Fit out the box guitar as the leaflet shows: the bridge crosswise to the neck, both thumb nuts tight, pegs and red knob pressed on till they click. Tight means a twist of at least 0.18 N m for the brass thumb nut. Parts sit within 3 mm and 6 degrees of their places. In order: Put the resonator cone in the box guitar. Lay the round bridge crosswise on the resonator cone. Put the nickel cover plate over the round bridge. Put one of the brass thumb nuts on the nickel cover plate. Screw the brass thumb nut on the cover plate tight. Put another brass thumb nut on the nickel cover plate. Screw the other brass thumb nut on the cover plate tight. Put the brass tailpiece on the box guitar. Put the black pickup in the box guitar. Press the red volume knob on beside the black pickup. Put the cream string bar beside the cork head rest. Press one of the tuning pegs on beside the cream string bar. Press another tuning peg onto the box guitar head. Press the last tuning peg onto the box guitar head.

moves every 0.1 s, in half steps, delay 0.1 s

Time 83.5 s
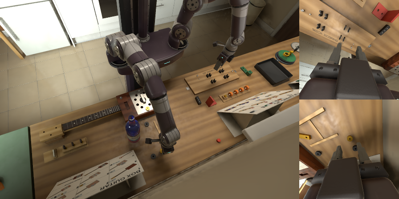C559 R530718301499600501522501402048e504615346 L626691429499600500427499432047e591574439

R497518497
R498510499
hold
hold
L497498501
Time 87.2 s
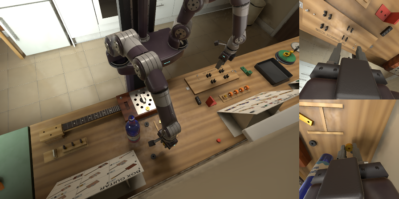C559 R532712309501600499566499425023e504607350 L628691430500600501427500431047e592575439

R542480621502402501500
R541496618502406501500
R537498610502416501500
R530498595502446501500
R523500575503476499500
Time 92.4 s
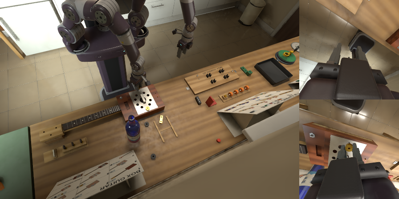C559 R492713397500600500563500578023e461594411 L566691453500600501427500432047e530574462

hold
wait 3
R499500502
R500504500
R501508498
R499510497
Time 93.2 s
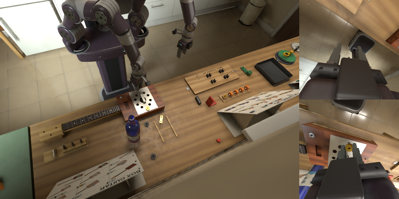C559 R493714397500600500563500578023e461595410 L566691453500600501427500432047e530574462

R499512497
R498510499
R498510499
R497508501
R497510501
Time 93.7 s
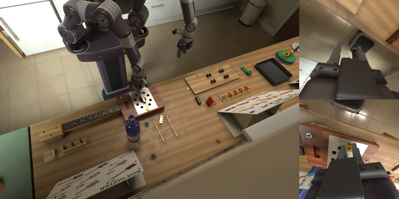C559 R493717397500600500563500578023e463597410 L566691453500600501427500432047e530574462

R497510501
R497510501
hold
hold
R498502499500550500500
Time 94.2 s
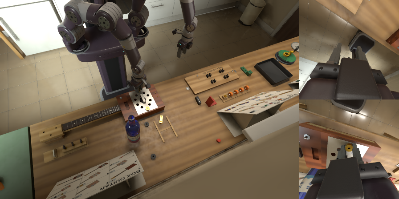C559 R493719397500600500563500578023e463599409 L566691453500600501427500432047e530574462

R498502499500598500500
R496502499500624500500
R496502499501626498500
R497502501501626498500
R497502501500624500500
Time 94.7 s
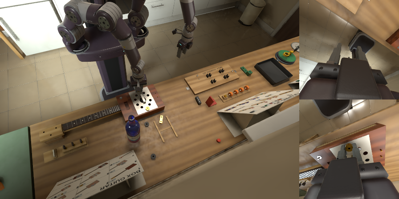C559 R493719397500600500599500511023e463599409 L566691453500600501427500432047e530575462

R497502501502624501500
R497502501503624499500
R497502501501626498500
R497502501500624500500
R497502501502624501500
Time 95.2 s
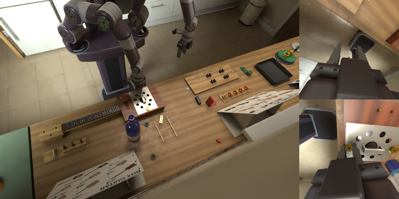C559 R492719397500600500553500416023e463599409 L566691453500600501427500432047e530575462

R499502502503624499500
R500502500501626498500
R500502500501626498500
R500502500503626499500
R500502500503628499500
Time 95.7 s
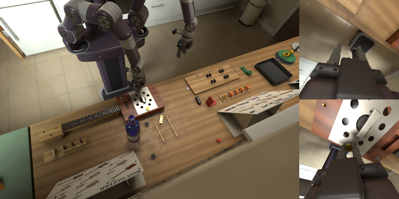C559 R492719397500600500449500414023e463599409 L566691453500600501427500432047e530575462

R500502500501626498500
R500502500500626500500
R500502500501626498500
R501502498501624498500
R499502497501624498500
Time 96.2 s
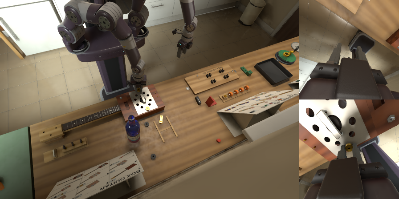C559 R493719397500600500400500510023e464599410 L566691453500600501427500432047e530574462

R499502497501624498500
R499502497501624498500
R499502497500626500500
R499502497500626500500
R498502499500618500500
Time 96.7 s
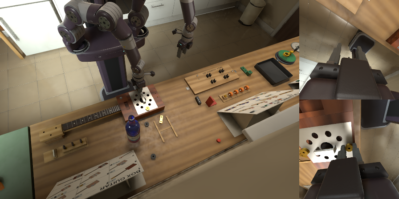C559 R493720397500600500464500593023e464599409 L566691453500600501427500432047e530574462

R498502499501576498500
hold
R498502499500506500500
hold
hold
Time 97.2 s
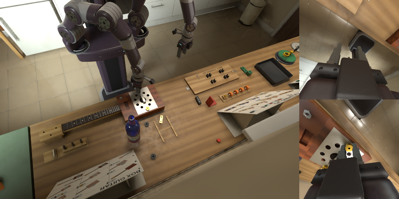C559 R493720397500600500520500598023e464599409 L566691453500600501427500432047e530575462

R498498499
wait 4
R497498501
hold
hold
R497498501500492500510
R497500501500454500509
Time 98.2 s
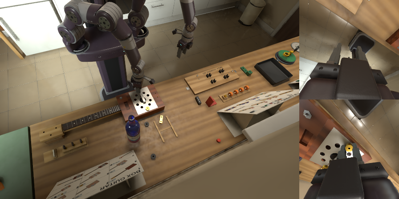C559 R493720397500600500519500598028e464599409 L566691453500600501427500432047e530574462

R497502501500412500500
R496502500500390500500
R496500500500384500500
R497498501500384500500
R497498501498384499500
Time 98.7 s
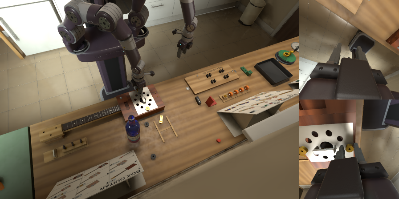C559 R493720397500600500441500580032e464600409 L566691453500600501427500432047e530574462

R497498501498384499500
R495500502500386500500
R496500500500386500500
R496498500500386500500
R498498499500384500500
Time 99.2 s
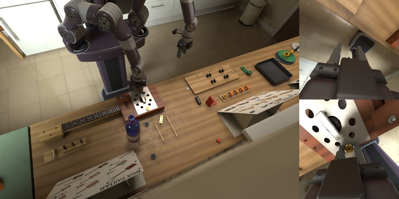C559 R492720397500600500401500489032e463600409 L566691453500600501427500432047e530574462

R497498501500384500500
R498498499498384499500
R498498499498384499500
R498498499498382499500
R497498501499382502500
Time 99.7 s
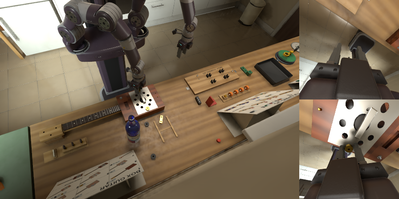C559 R492720397500600500460500408032e463600409 L566691453500600501427500432047e530574462

R497498501499386502500
R500498500498386499500
R500498500499384497500
R497498501500384500500
R497500501500386500500
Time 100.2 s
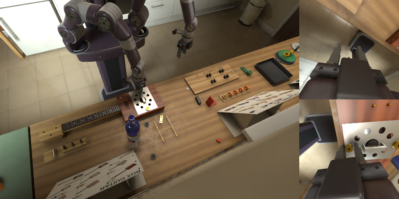C559 R493720397500600500559500420032e463600409 L566691453500600501427500432047e530574462

R498500499498384499500
R498498499498384499500
R499498502498384499500
R499498502498386499500
R497498501500384500500
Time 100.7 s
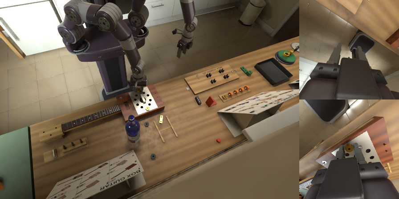C559 R493720397500600500599500510032e463600409 L566691453500600501427500432047e530574462

R497498501500382500500
R497498501500392500500
R497498501498432499500
hold
R497498501501496498500
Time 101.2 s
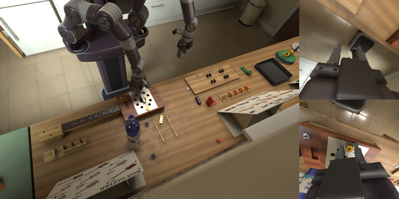C559 R493720397500600500559500581032e463600409 L566691453500600501427500432047e530574462

hold
hold
R498500499500548500468
R497500501500594500500
R497498501500614500500
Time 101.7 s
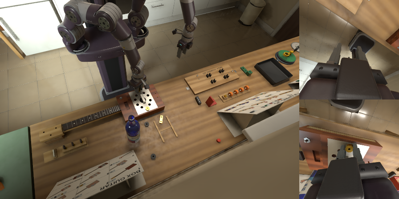C559 R493720397500600500575500566024e463600409 L566691453500600501427500432047e530574462

R497498501502616501500
R499498502502618501500
R499498502500618500500
R499498502500616500500
R499498502501616498500
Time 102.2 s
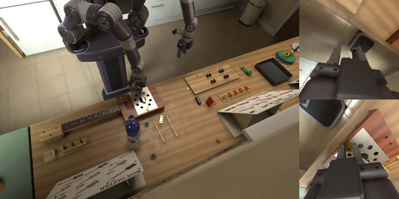C559 R492720397500600499595500468024e463600409 L566691453500600501427500432047e530574462

R499498502501616498500
R499498502501618498500
R500498500503614499500
R500498500503614499500
R500498500500616500500
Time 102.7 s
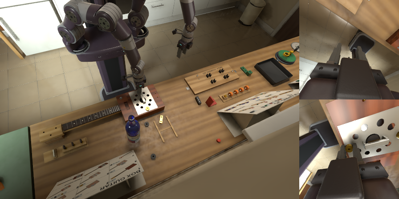C559 R492720397500600500520500402024e463600409 L566691453500600501427500432047e530575462

R500500500500616500500
R500500500501616498500
R498500499501616498500
R497500501501616498500
R497500501501616498500
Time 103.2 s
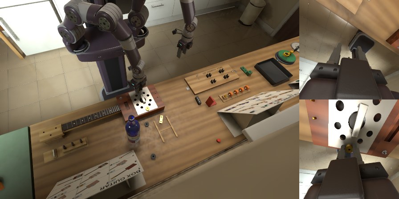C559 R493720397499600500426499433023e464600409 L566691453500600501427500432047e530574462

R497500501503618499500
R499500502503616499500
R499500502501618498500
R499500502501614498500
R499500502501616498500
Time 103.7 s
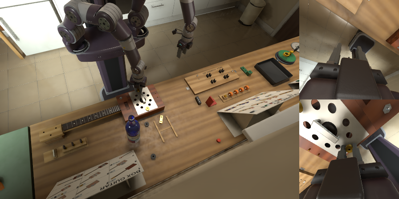C559 R492720397499600500405499531023e464600409 L566691453500600501427500432047e530575462

R499500502501618498500
R499500502501616498500
R499500502501616498500
R499500502501614498500
R500500500501608498500
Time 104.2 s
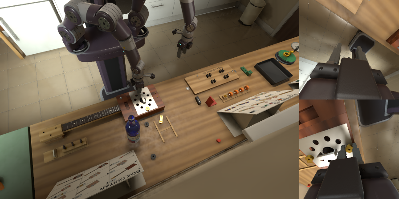C559 R492720397500600500480500598023e463600409 L566691453500600501427500432047e530575462

R500500500500568500500
R500500500500526500500
hold
hold
R500500500501454498510
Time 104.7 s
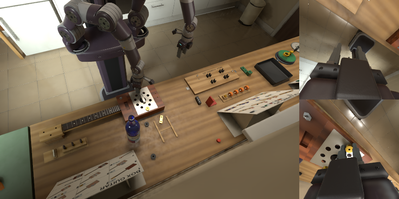C559 R492720397500600500521500598023e464600409 L566691453500600501427500432047e530575462

R501500498501406498509
R500500500498384499500
R500498500498384499500
R497498501500382500500
R497498501500384500500
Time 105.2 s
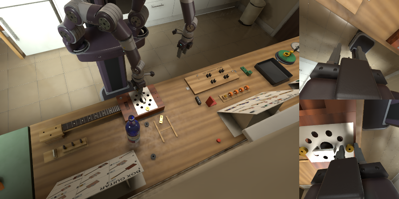C559 R493720397500600500441500580032e464600409 L566691453500600501427500432047e530575462

R498498499498386499500
R500498500498384499500
R499498502500384500500
R499498502500384500500
R497498501500384500500
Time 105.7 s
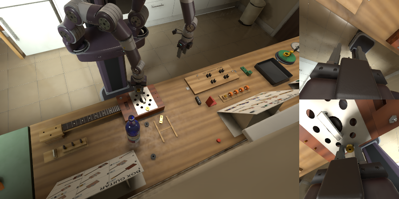C559 R493720397500600500401500489032e464600409 L566691453500600501427500432047e530574462

R497498501498384499500
R497498501498386499500
R497498501499384502500
R497498501499384502500
R499500502498384499500
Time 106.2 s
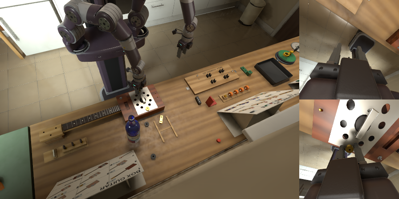C559 R493720397499600500460500408032e463600409 L566691453500600501427500432047e530574462

R497500501498384499500
R497498501500386500500
R497498501500386500500
R497498501498384499500
R497498501498382499500
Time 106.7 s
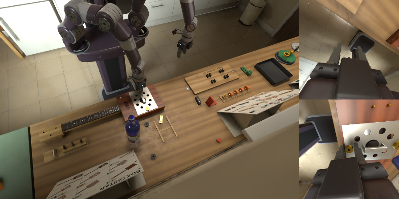C559 R493720397500600500559500419032e464600409 L566691453500600501427500432047e530574462

R497498501500384500500
R497498501500386500500
R498498499498384499500
R498498499498384499500
R497500501498386499500
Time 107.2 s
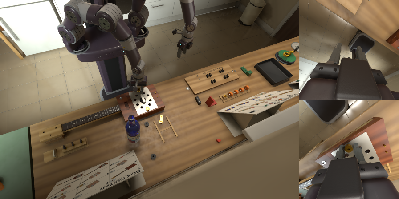C559 R493720397500600500599500511032e463600409 L566691453500600501427500432047e530574462

R497500501500386500500
R497498501500392500500
R498498499500432500500
R497498501500474500500
hold
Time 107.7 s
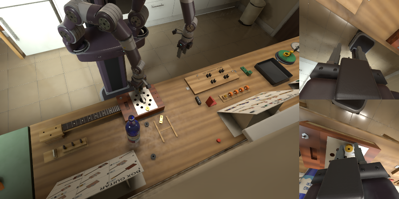C559 R493720397500600500559500581032e463600409 L566691453500600501427500432047e530574462

hold
R498498499501548498468
R496498499501594498500
R496500499500614500500
R496500500500614500500
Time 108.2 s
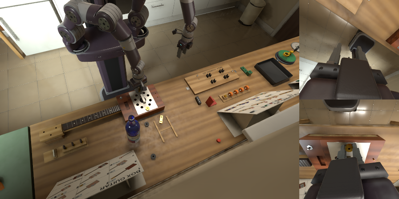C559 R493720397500600500587500549023e463600409 L566691453500600501427500432047e530574462

R497500501500614500500
R497500501500616500500
R497500501502616501500
R497500501502616501500
R497500501502614501500
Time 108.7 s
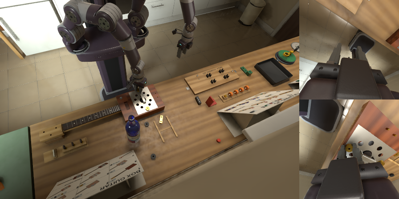C559 R492720397500600500586500449023e463600409 L566691453500600501427500432047e530575462

R497500501500614500500
R497500501500616500500
R497500501501618498500
R497500501501614498500
R498500499503614499500
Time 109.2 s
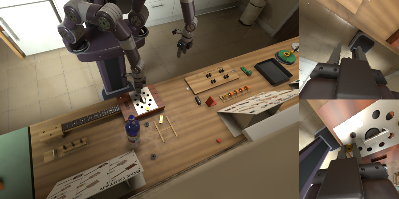C559 R492720397500600500499500400023e463600409 L566691453500600501427500432047e530575462

R498500499503614499500
R498500499501616498500
R498500499500618500500
R498500499500616500500
R498500499501614498500
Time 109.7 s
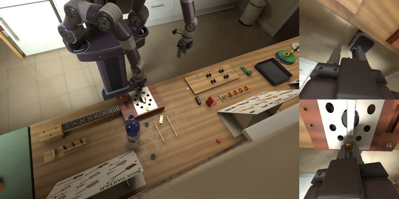C559 R492720397500600500413500450023e463600409 L566691453500600501427500432047e530574462

R498500499501616498500
R498500499503616499500
R498500499503616499500
R498500499500616500500
R498500499500618500500
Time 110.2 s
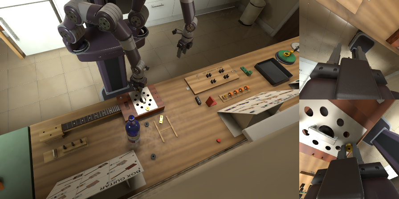C559 R493720397500600500413500550023e463600409 L566691453500600501427500432047e530574462

R498500499500616500500
R496500499500614500500
R496500499500616500500
R496500500502608501500
R496500500502570501500
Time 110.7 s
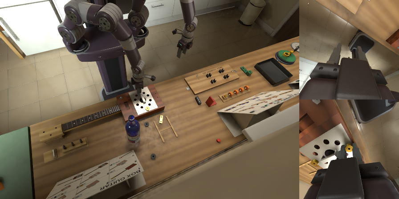C559 R493721397500600500498500600023e464600409 L566691453500600501427500432047e530574462

R497500501500528500500
hold
R497500501500500500500
R497500503500492500510
R497500503500454500509
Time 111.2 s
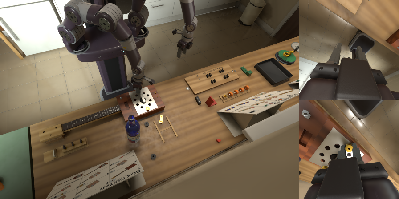C559 R493721397500600500520500598023e464600409 L566691453500600501427500432047e530574462

R497500503500410500500
R497498501500388500500
R497498501500384500500
R497498501500386500500
R497498503498386499500
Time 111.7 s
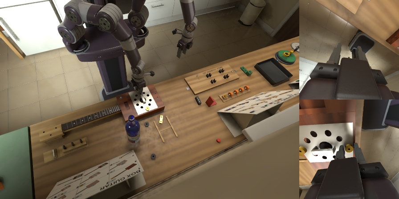C559 R493721397500600500440500580032e464601409 L566691453500600501427500432047e530574462

R495498502498386499500
R496498500500386500500
R496498499500384500500
R498498499500384500500
R497498501500384500500
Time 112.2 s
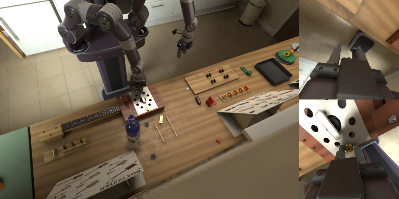C559 R492721397500600500401500488032e463600409 L566691453500600501427500432047e530574462

R497498501500386500500
R496500500500386500500
R496500499498386499500
R498498499498386499500
R498498499498382499500
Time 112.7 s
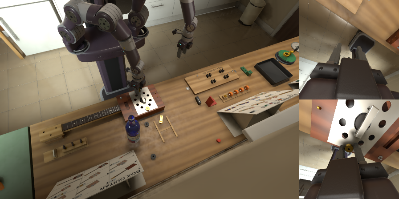C559 R492721397500600500459500409032e463600409 L566691453500600501427500432047e530574462

R497498501499382502500
R497498501499386502500
R500498500498384499500
R500498500498384499500
R497498501498384499500
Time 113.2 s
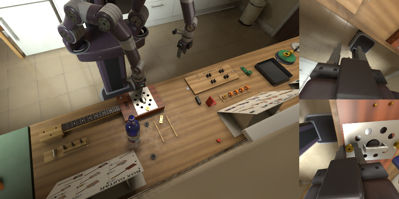C559 R492721397500600500559500420032e463600409 L566691453500600501427500432047e530574462

R497498501500384500500
R497500501500386500500
R498500499500386500500
R497498501498384499500
R499498502498384499500
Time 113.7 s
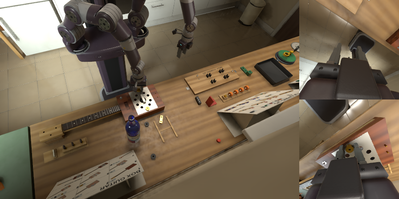C559 R492721397500600500599500511032e463601409 L566691453500600501427500432047e530574462

R499498502498382499500
R497498501500392500500
R497498501500432500500
hold
hold
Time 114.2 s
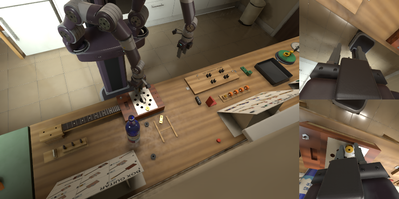C559 R493721397500600500559500581032e463600409 L566691453500600501427500432047e530574462

hold
R497498501501546498468
R498498499501592498500
R498498499500614500500
R498500499502616501500
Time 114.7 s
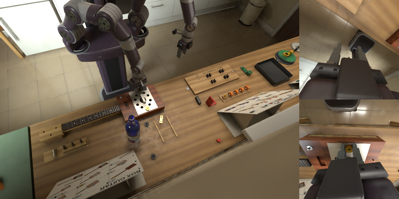C559 R493721397500600500587500550023e463600409 L566691453500600501427500432047e530574462

R498500499502614501500
R498500499500614500500
R498500499500614500500
R498500499500616500500
R498500499500614500500
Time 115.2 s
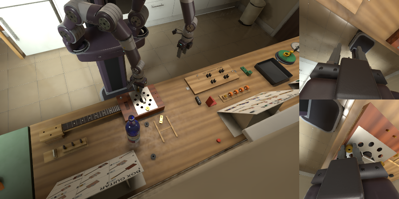C559 R493721397500600500586500450023e463600409 L566691453500600501427500432047e530574462

R498500499502614501500
R499500497503616499500
R499500497501616498500
R497500497500614500500
R497500497500614500500
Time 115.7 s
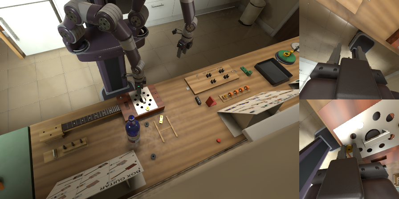C559 R493721397500600500501500400023e464601409 L566691453500600501427500432047e530574462

R496500499500616500500
R496500499503616499500
R496500499503614499500
R496500499500614500500
R496500499500616500500
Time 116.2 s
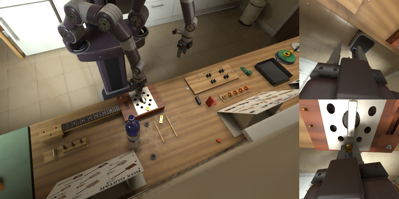C559 R493721397500600500414500449023e463601409 L566691453500600501427500432047e530574462

R496500500500618500500
R496500500500618500500
R496500500502616501500
R496500500503614499500
R496500500501616498500
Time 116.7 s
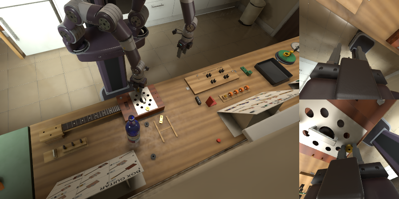C559 R493721397500600500412500548023e463601409 L566691453500600501427500432047e530574462

R496500500500618500500
R496500500500616500500
R497500501500614500500
R497500501502606501500
R497500501502570501500
